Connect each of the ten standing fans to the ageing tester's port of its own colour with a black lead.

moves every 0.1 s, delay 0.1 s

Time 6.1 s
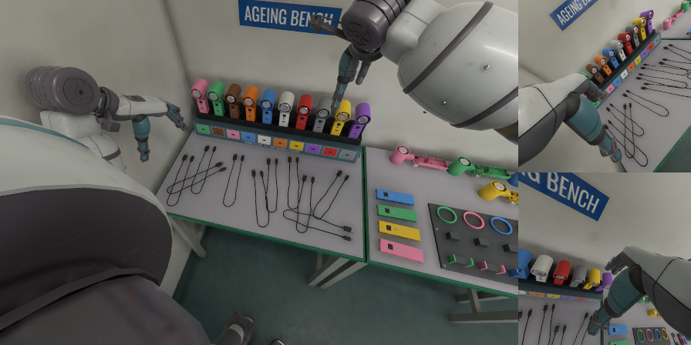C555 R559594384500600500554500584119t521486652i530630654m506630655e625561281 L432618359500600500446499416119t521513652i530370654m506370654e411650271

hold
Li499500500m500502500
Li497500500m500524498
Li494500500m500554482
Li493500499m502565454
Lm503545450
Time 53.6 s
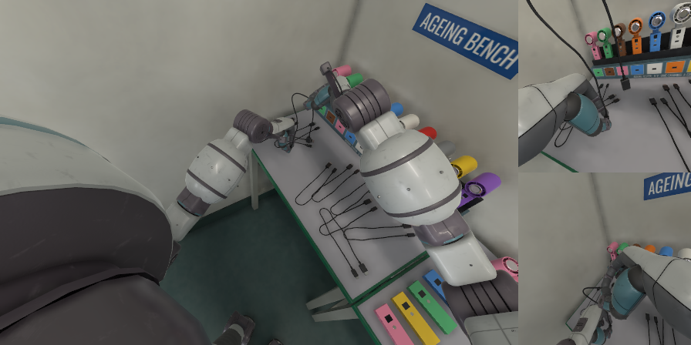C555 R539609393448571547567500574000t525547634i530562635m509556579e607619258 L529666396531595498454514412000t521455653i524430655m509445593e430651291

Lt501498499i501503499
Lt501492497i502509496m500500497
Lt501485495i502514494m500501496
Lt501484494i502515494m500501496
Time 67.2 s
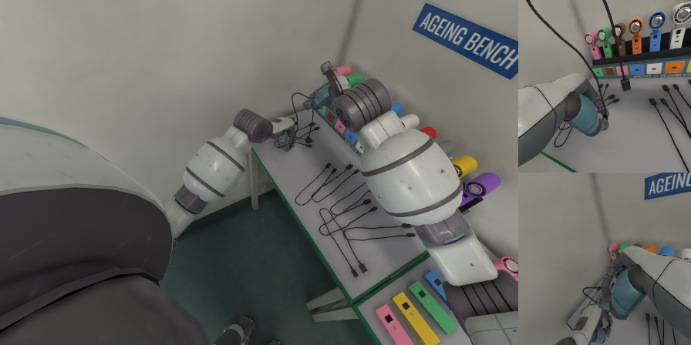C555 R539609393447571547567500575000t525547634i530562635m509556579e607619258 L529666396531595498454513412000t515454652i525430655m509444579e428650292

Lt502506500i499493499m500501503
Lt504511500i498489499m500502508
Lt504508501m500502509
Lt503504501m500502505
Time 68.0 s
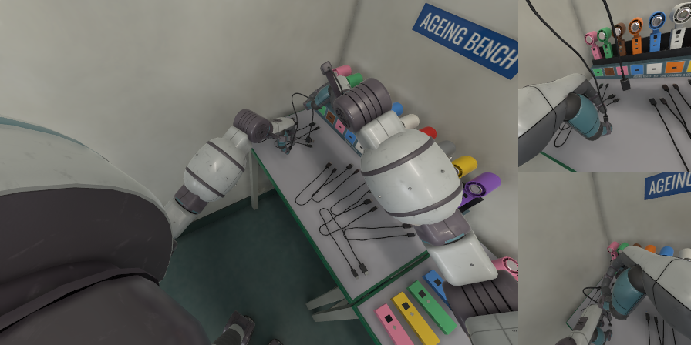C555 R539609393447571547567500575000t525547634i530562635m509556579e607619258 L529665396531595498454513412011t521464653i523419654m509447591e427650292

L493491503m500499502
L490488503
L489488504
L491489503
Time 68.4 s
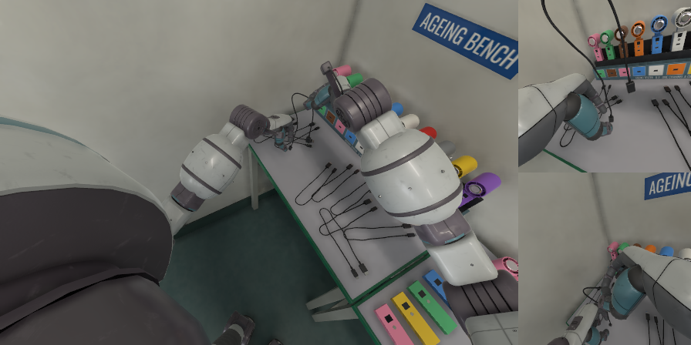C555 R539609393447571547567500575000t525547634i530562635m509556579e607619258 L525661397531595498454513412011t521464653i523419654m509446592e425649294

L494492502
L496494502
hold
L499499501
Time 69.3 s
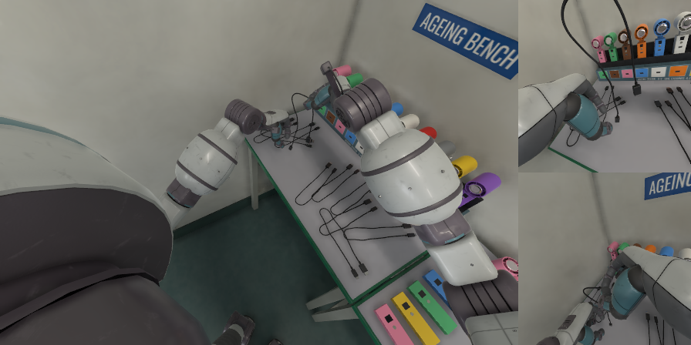C555 R539609393447571547567500575000t525547634i530562635m509556579e607619258 L524659398531595499455513412011t521464653i523419654m509446592e425649295

L516517493
L514518493
L508513495
L502507495
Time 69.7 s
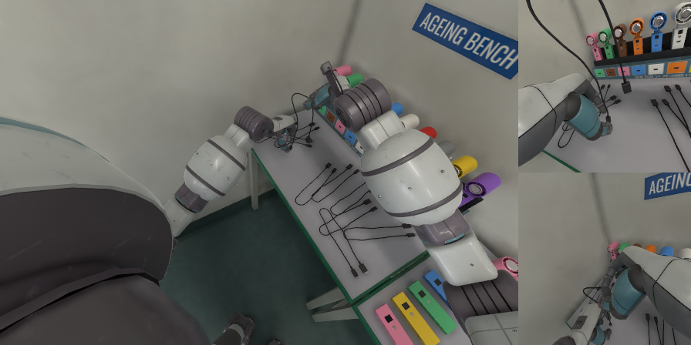C555 R539609392447571547567500575000t525547634i530562635m509556579e607619258 L530665396529596499455513412011t521464653i523419654m509446592e428650292

L497504494
L495502494
L495501494
hold
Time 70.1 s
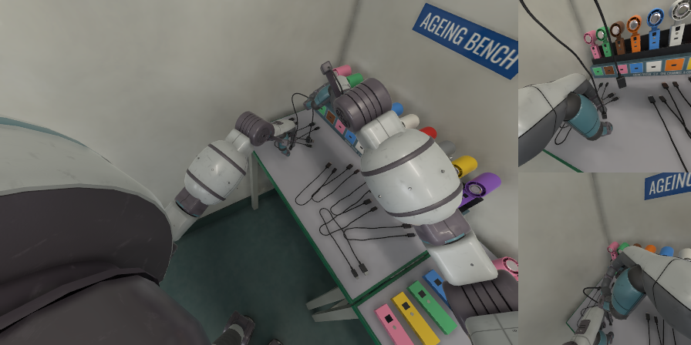C555 R539609393447571547567500575000t525547634i530562635m509556579e607619258 L529666393529596499455513412011t521464653i523419654m509446592e427651290

hold
L500500500
hold
Lt500498500
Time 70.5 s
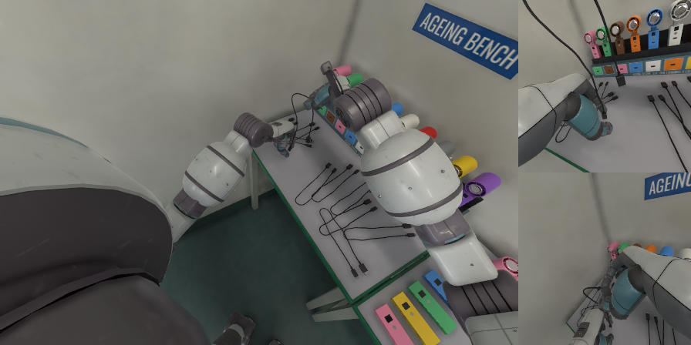C555 R539609393447571547567500575000t525547634i530562635m509556579e607619258 L528666393529596499455513412011t521464653i523419654m509446592e427651289

L500499502t500495500i500503501
L501499503t500495500
L501499504500501500500t500495500i500504500
L501499504499502500500t500495500i501507500
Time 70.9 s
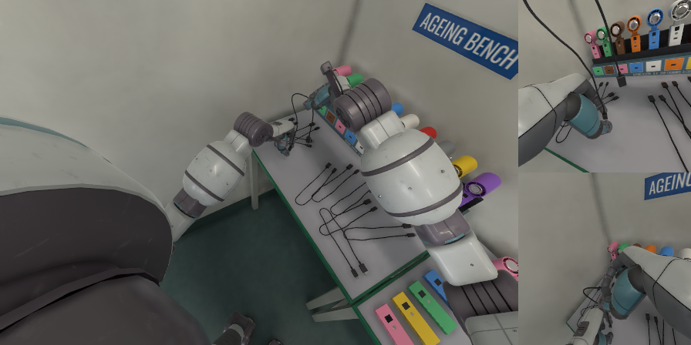C555 R539609393447571547567500575000t525547634i530562635m509556579e607619258 L529666394529596499455513412005t521459653i523422655m509446592e427650291

L501499505t500495500
L501499505t500495500i501506500
L501500503500501500500t500495500i501507500
Lt500498500
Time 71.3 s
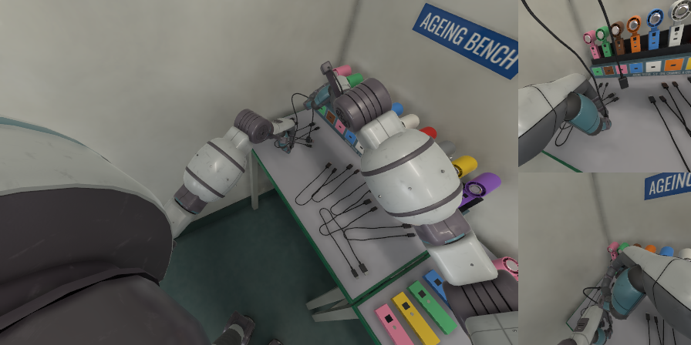C555 R539609392447571547567500575000t525547634i530562635m509556579e607619258 L529666395529596498453512412000t521454654i524428656m509446592e427650293

Lt501495498i501507497m500500499
Lt501488495i502512495m500500496
Lt502482493i503515493
Lm500500496
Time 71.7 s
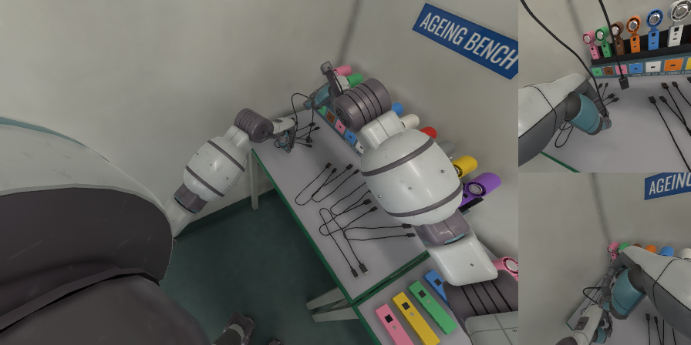C555 R539609393447571547567500575000t525547634i530562635m509556579e607619258 L529666395529596498453512413000t521453653i525431655m509446590e427650293

Li502516494m500500496
R502502498 L501499501501501501500m500500496
R508507494 L503496503505506504500m500500496
R514513490500501500500 L505492507509511508500
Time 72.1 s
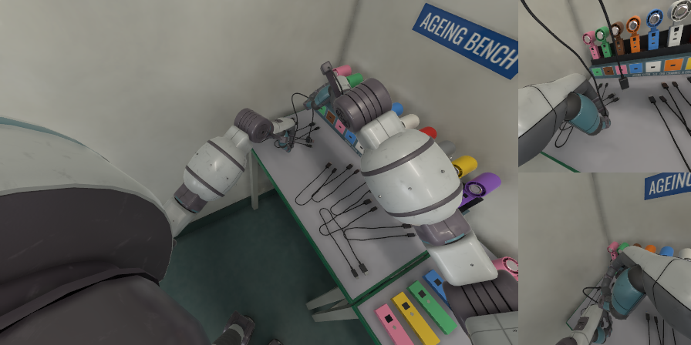C555 R539610392447571547567500575000t525547634i530562635m509556579e608620257 L529666396528596498452513413000t521452653i524431655m509446585e426649295

R520518486 L508488511513516512500i503516494m500500496
R523521485e514506472 L511486513516520516500
R526523485500501500500e515505470 L512485514518523518500
R526525486e513505470 L512485515520525519500m500499498
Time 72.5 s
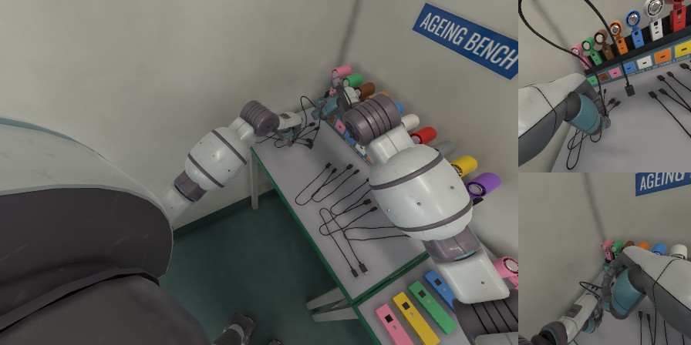C555 R548617387448571548567500574000t525547634i530562635m509556579e613622246 L532661401511599513430517431000t521452653i525431655m509446580e423641309

R526526487500501500500e511506471 L512486515520526519500
R526526489500501500500e511505473 L513487515520526519500
R527526492e509503476 L513488515520526519500
R527527495500501501500e507503479 L513489515521526519500
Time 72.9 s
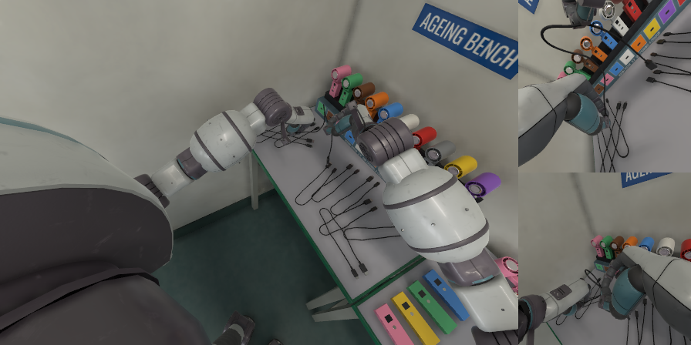C555 R558627382449571548569500573000t525547634i530562635m509556579e617624235 L537655408494592540407509465000t521452653i525431655m509445579e421631325

R527526499500502500500e505502483 L512489515521525519500
R525529502500502500500e503502488 L512492514520525519500
R524527508e501501493 L512492515520526520500
R523527512500502500500e499501499 L512494515520526520500
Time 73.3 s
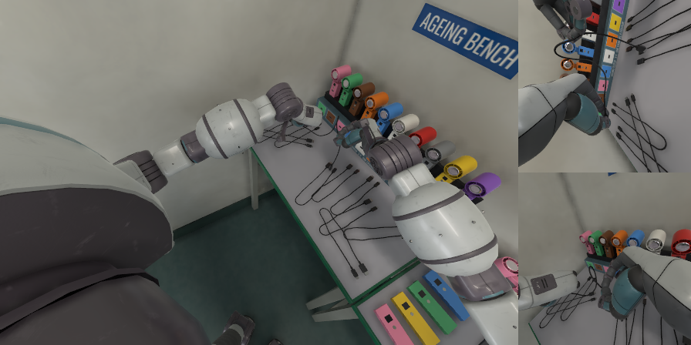C555 R569639382449571549570500571000t525547634i530562635m509556579e619625230 L541650415490573568401486500000t521452652i525431655m509445579e420620337

R521526517 L512496514520526519500
R518526521500502500500 L512498514520526519500
R516522525 L513498515520526519500
R513520528501502500500 L514500515520526520500t503485495
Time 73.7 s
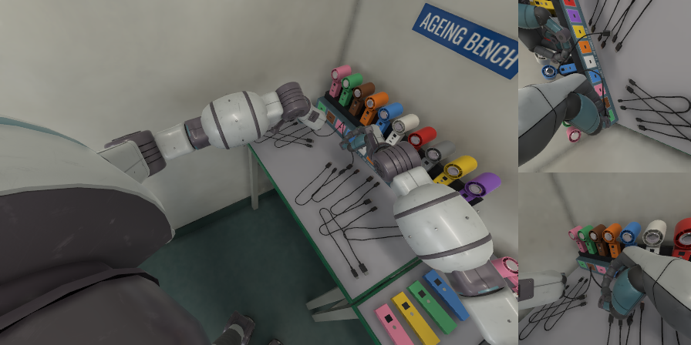C555 R576648388450571550571501570000t525547633i530562635m509556579e618625232 L546648421499552586412459524000t521452652i525431655m509445579e421613344

R511519530e490499523 L515503515520525520500
R508517529 L515505515520526520500
R506512526500501499500 L516506515520526519500
R504509520 L517506516520526519500
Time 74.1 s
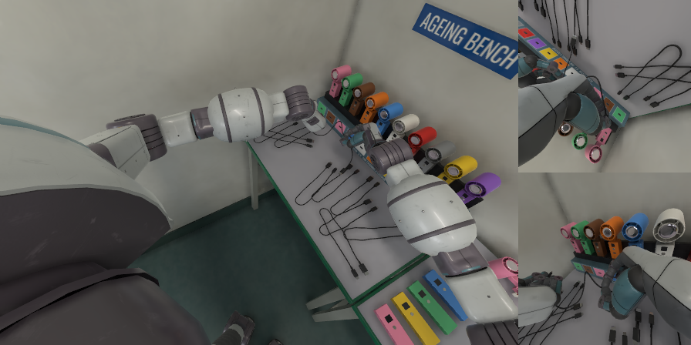C555 R581656400450570551572500569000t525547633i530562635m509556579e614624241 L553648428521528594439429535000t521452653i525431655m509445579e423605351

R502506514 L519507516520526520500
R502503509500501500500 L523507519520525519500
L530508522517522516500
R501501500500501500500 L534509523512516512500
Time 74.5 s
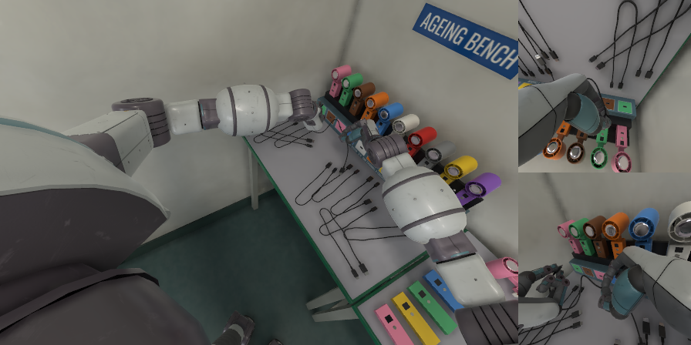C555 R582659407451571551573500569000t525547633i530562635m509556579e611624247 L564650436552510585478406525000t521452653i525431655m509445579e432596358

L535506521506508507500
R500500500 L531504516
L524503511
L514502507
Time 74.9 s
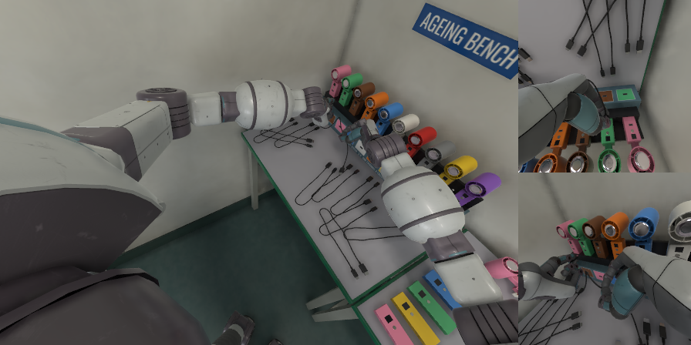C555 R582659407452571552573500568000t525547633i530562635m509556579e610624247 L577653444561508579488402519000t521452653i525431655m509445579e446595361

L506500503500500500500
hold
hold
hold
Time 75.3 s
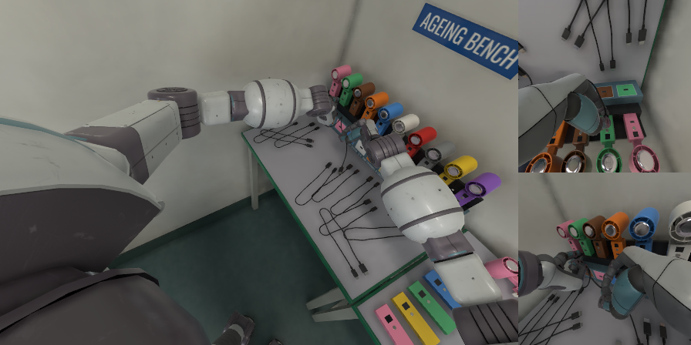C555 R582659407452571552573500568000t525547633i530562635m509556579e610624247 L580653445560508579488402519000t521452653i525431655m509445579e448594361

hold
hold
hold
hold
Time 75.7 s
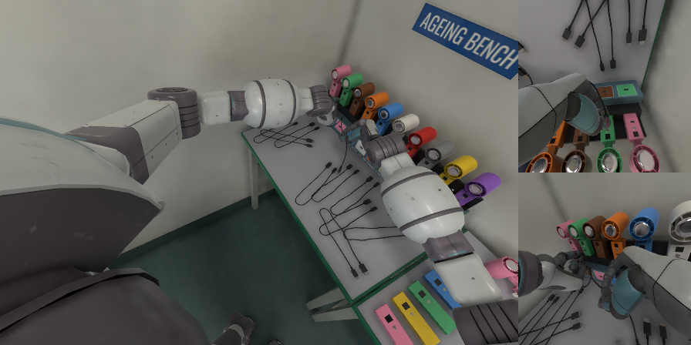C555 R582659407452571552573500568000t525547634i530562635m509556579e610624247 L580653445560508579488402519000t521452653i525431655m509445579e448594361

L502500500
L503500501499500501500
L505500502
L505499502499500501500
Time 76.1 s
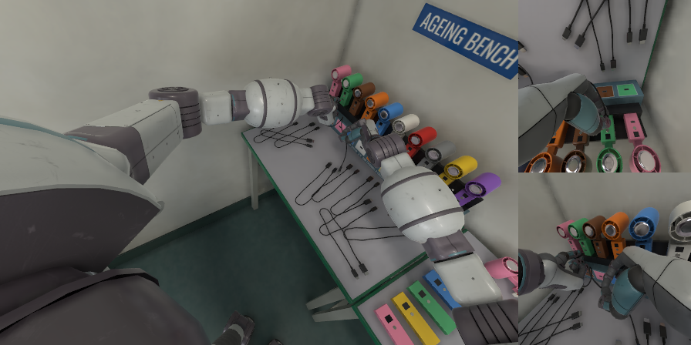C555 R582659407452571552573500568000t525547634i530562635m509556579e610624247 L581653445560509579489403520000t521452653i525431655m509445579e450594362

L504500501499500501500
L503500502499500501500
L502500502
L502500501
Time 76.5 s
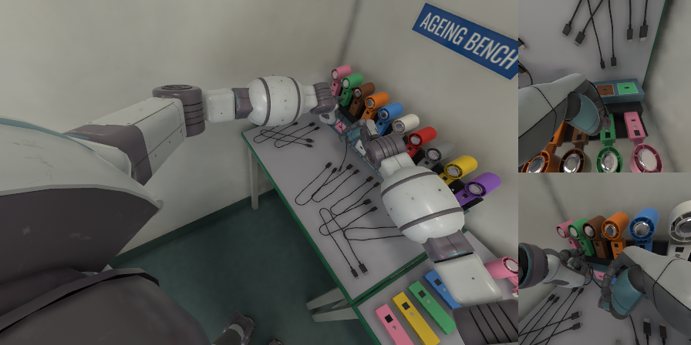C555 R582659407452571552573500568000t525547634i530562635m509556579e610624247 L583653446560511579490403521000t521452653i525431655m509445579e452593362

L502500501
L503500501
L503500501
hold
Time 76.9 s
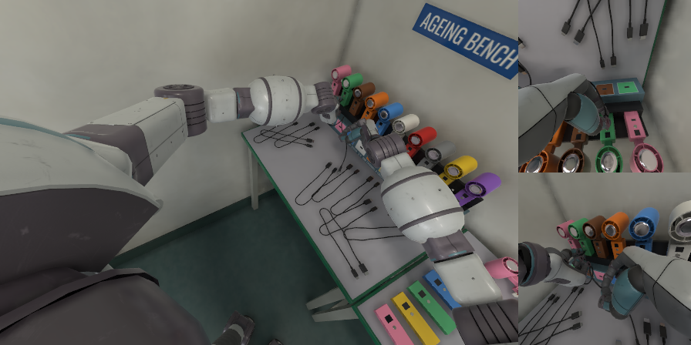C555 R582659407452571552573500568000t525547634i530562635m509556579e610624247 L583653446560511579490403521000t522452653i525431655m509445579e453593362

L502500501
L503500502
hold
hold
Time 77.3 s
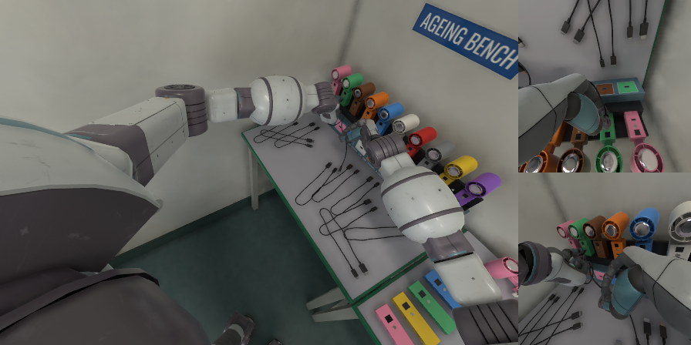C555 R582659407452571552573500568000t525547634i530562635m509556579e611624247 L584653447560511579490403521000t522452653i525431655m509445579e453593362

hold
L501499500
L500499500
L499500500
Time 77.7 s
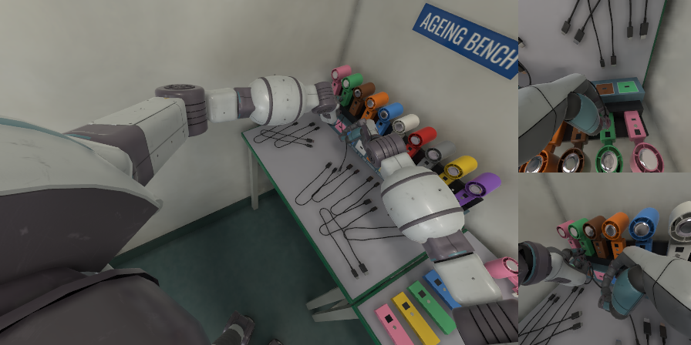C555 R582659407452571552573500568000t525547634i530562635m509556579e610624247 L583653446560511579490403521000t522452653i525431655m509445579e453593362

L498500499
L499499499
L500499500
L502500501
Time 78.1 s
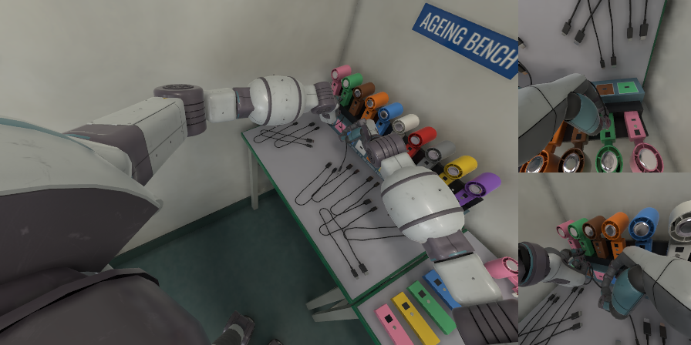C555 R582659407452571552573500568000t525547634i530562635m509556579e610624247 L583653446560511579490403521000t522452653i525431655m509445579e452593362

L502500501
L502500501
L502500501
L503500501
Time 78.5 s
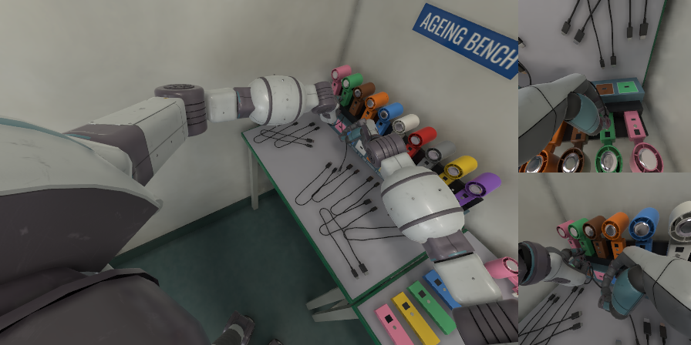C555 R582659407452571552573500568000t525547634i530562635m509556579e610624247 L583653446560511579490403521000t522452653i525431655m509445579e453593362

hold
hold
hold
hold
L503500502
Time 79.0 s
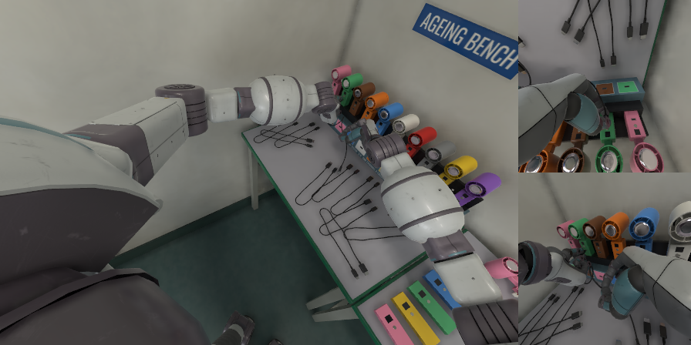C555 R582659407452571552573500568000t525547634i530562635m509556579e611624247 L584653446560511579490403521000t522452653i525431655m509445579e453593362

hold
hold
L504500502
hold
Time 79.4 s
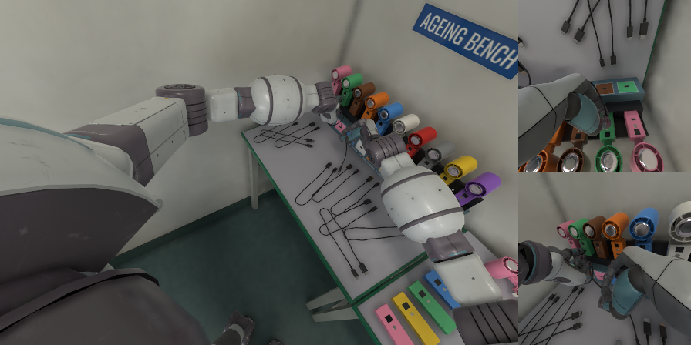C555 R582659407452571552573500568000t525547634i530562635m509556579e611624247 L584653447560511579490403521000t522452653i525431655m509445579e454593362

hold
hold
Lt502480493i503520492
Lt502479492i503521491
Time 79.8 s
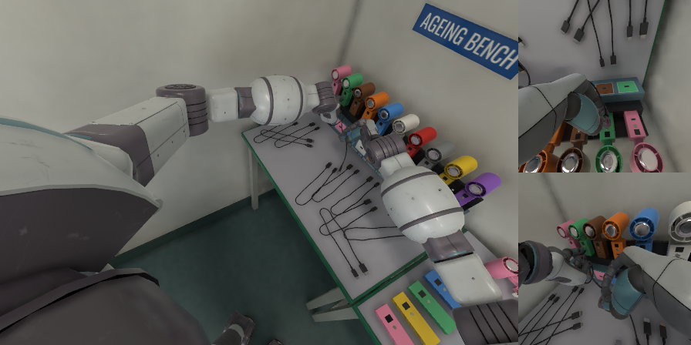C555 R582659407452571552573500568000t525547634i530562635m509556579e611624247 L584653447560511579490403521000t522452653i525431655m509445579e454593362

Li503522491
L505500502
hold
hold
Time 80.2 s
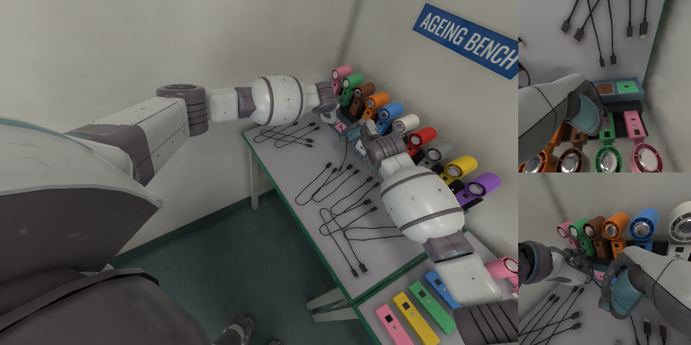C555 R582659407452571552573500568000t525547633i530562635m509556579e611624247 L584653447560511579490403521000t521452653i524431655m509445579e454593362

L506499502
hold
hold
hold
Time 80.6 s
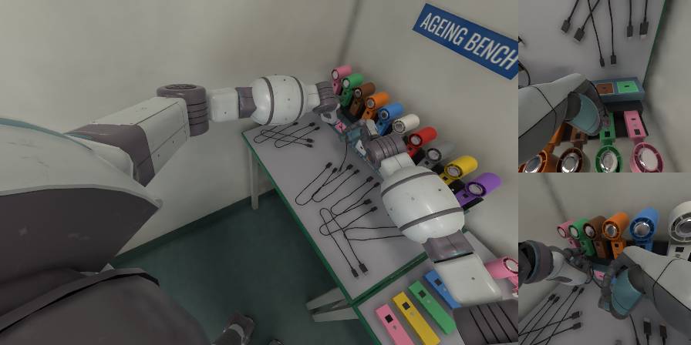C555 R582659407452571552573500568000t525547634i530562635m509556579e611624247 L584653447560511579490403521000t521452653i524431655m509445579e454593362

L506500503503500501500t503477491i505524490
L506500503504500502500t503476491
L506500502499500499500
L505498502494501496500i505525489
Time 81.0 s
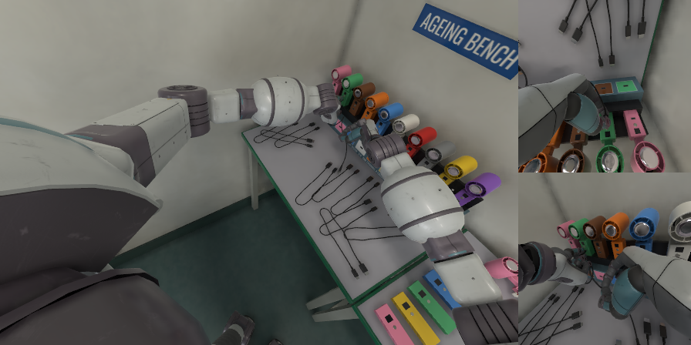C555 R582659407452571552573500568000t525547634i530562635m509556579e611624247 L584653447560510580491402519000t521452653i524431655m509445579e455593362

L505499503498501499500
L506500503505501502500
L506500502502500501500
L506499502495500497500
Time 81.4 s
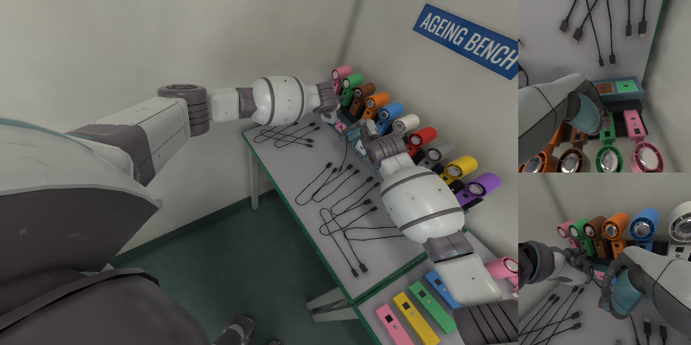C555 R582659407452571552573500568000t525547634i530562635m509556579e611624247 L585653447560510579491402519000t522452653i524431655m509445579e455593362

L506498503498500499500
L506500503505501502500
L506500502502501501500
L506499503495500497500
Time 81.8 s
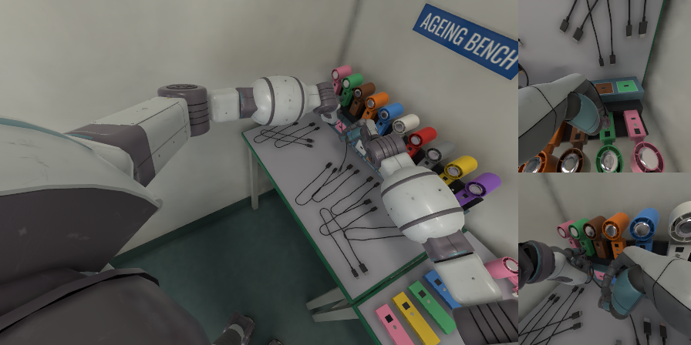C555 R582659407452571552573500568000t525547634i530562635m509556579e611624247 L585653447560510579491402519000t522452653i524431655m509445579e455593362

L506498503496500498500
L506500502501500500500
L506500502503501501500
hold
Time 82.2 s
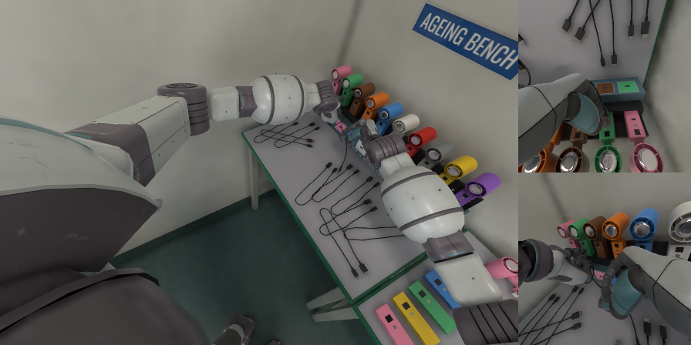C555 R582659407452571552573500568000t525547634i530562635m509556579e611624247 L585653447560511579490403521000t522452653i524431655m509445579e455593362

hold
hold
L506500503503500501500t503474489i505527488
L506500503504500502500t503473489i505528488
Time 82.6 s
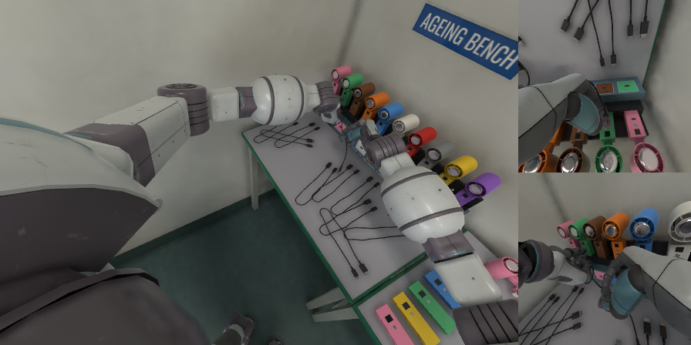C555 R582659407452571552573500568000t525547634i530562635m509556579e611624247 L585653447560510579491402520000t522452653i525431655m509445579e455593362

L507500502499500499500
L506499503494500497500
L506499504498501499500
L506500504505501502500
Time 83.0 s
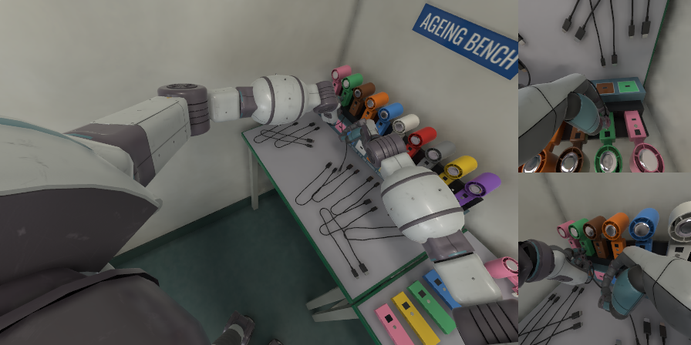C555 R582659407452571552573500568000t525547634i530562635m509556579e611624247 L585653447560512579490403522000t522451652i526431655m509445579e455592363

L507500503502501500500
L507499503495500497500
L507499504498500499500
L507500503505500503500
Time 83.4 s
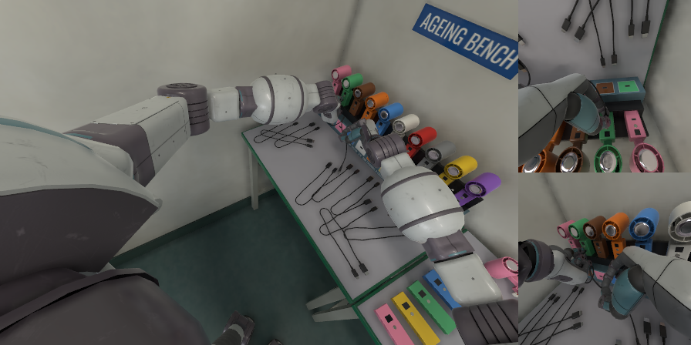C555 R582658407452571552573500568000t525547634i530562635m509556579e611624247 L585653447560512579489403522000t522451652i526431655m509445579e455592363

L507500503502501501500
L507499504495501497500
L507499504499500499500
L507501503505500502500
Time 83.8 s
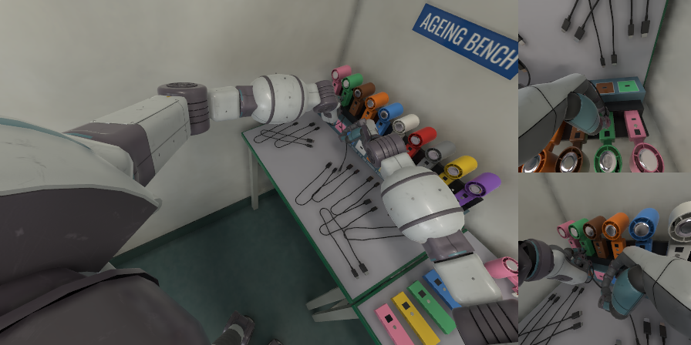C555 R582659407452571552573500568000t525547634i530562635m509556579e611624247 L585653448560512579490403522000t521451652i526431655m509445579e456592363

L506501502502500501500
L505499503495500497500
L505499503498501499500i504529487
L506501503505501502500
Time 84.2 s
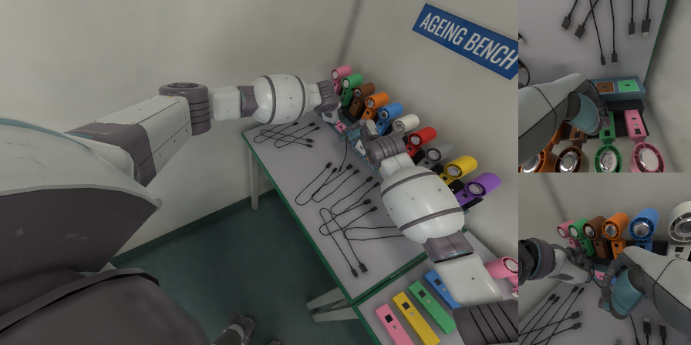C555 R582659407452571552573500568000t525547634i530562635m509556579e611624247 L585653448560512579489403522000t521451652i526431655m509445579e456592363

L506500503502500501500
L506499503495500497500
L506499503496500498500
L505500503501501500500
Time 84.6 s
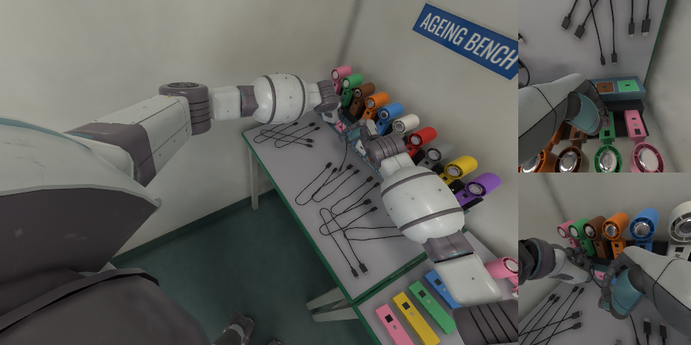C555 R582659407452571552573500568000t525547634i530562635m509556579e611624247 L585653448560512579489403523000t521452653i525431655m509445579e456592363

L506500502503501501500
hold
hold
hold
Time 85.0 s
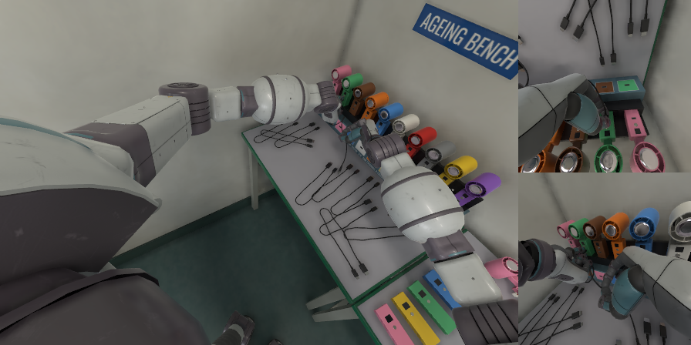C555 R582659407452571552573500568000t525547634i530562635m509556579e611624247 L585653448560511579490403521000t521452653i525431655m509445579e456592363

L506500503503500502500
L506500503504500502500
L507500503499500499500
L507499503494501496500
L506499503498501499500
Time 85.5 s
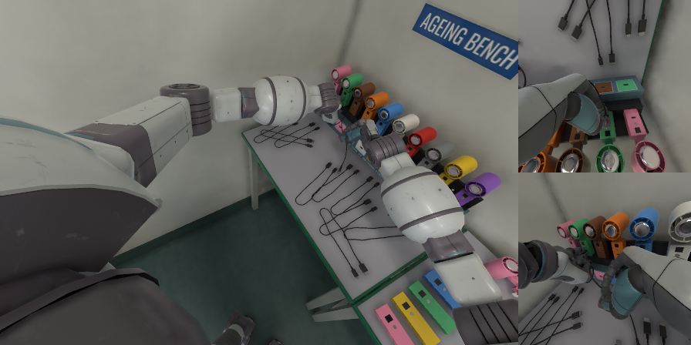C555 R582659407452571552573500568000t525547634i530562635m509556579e611624247 L585653448560511579490403521000t521452653i525432655m509445579e456592363

L507500503505500503500
L507500503502500501500
L507499503495500497500
L507499504496501497500
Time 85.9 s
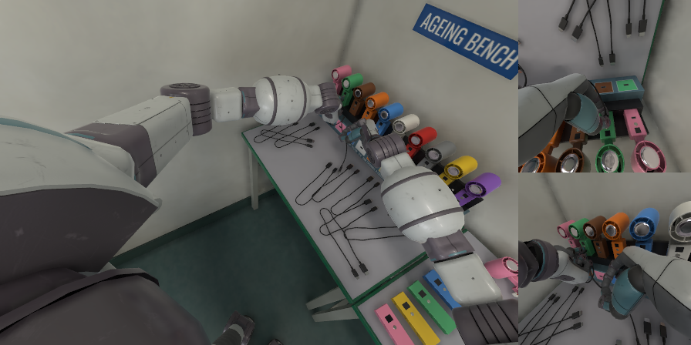C555 R582659407452571552573500568000t525547634i530562635m509556579e611624247 L585653448560511579491403521000t521452653i525432655m509445579e456592363

L506500503501501500500
L505500502503501501500
L504500501
L502500501
